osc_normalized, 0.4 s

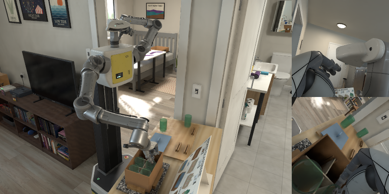R 670 -344 116, 25 6 -97, -30 95 -2, 0, tips 17 41 134, 18 58 136, 7 48 68, -11 46 61. L 53 91 679, 36 -80 -48, -88 -11 -47, 104, tips 9 10 133, 25 -112 135, 6 -113 135, -11 -113 131. Camera 1196 -1059 904, -57 71 -41, 78 63 0

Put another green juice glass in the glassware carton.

[0.001, 0.000, 0.011, 0.000, 0.000, 0.000, 0.89, -0.002, -0.031, 0.008, -0.008, 0.050, -0.007, 0.000, -0.006, 0.052, 0.000, -0.002, 0.034, 0.000, 0.000, 0.000, 0.000, 0.000, 0.000, -1.00, 0.000, 0.000, 0.000, 0.000, 0.000, 0.000, 0.000, 0.000, 0.000, 0.000, 0.000, 0.000]
